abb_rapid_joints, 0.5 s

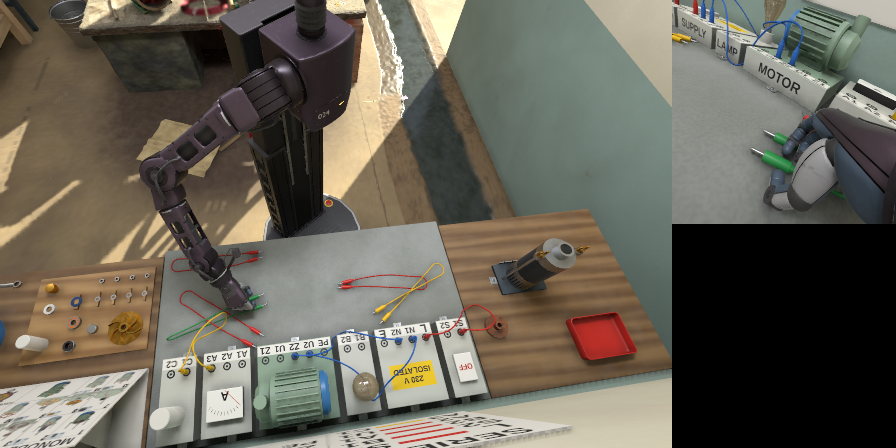R joints -43 57 -1 79 6 16 77, 260 -449 2, 24 32 -92, 94 -32 14, 11, tips 14 21 91, 15 53 92, 5 37 62, -8 33 56, -18 33 50. Torso joints 787. Base. Camera 598 -461 1026, -31 33 -89, 68 73 3
MoveAbsJ [-43.2,56.7,-1.2,78.8,5.8,15.5,77.3], vmax, fine, tool0;
g_MoveTo 11.3;
Set_thumb [14.1,20.7,90.9];
Set_index [15.0,52.6,91.6];
Set_middle [5.1,36.6,62.2];
Set_ring [-8.3,33.3,55.8];
Set_little [-18.2,32.9,49.6];
Set_torso [786.8];
Set_base [0.0,0.0,0.0];

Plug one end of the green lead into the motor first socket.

MoveAbsJ [-41.8,56.3,-2.3,77.5,5.4,15.8,77.1], vmax, fine, tool0;
g_MoveTo 10.7;
Set_thumb [14.2,18.1,90.9];
Set_index [15.6,44.4,91.5];
Set_middle [5.1,36.7,61.6];
Set_ring [-8.3,33.3,55.9];
Set_little [-18.0,32.9,49.6];
Set_base [0.1,0.1,0.0];
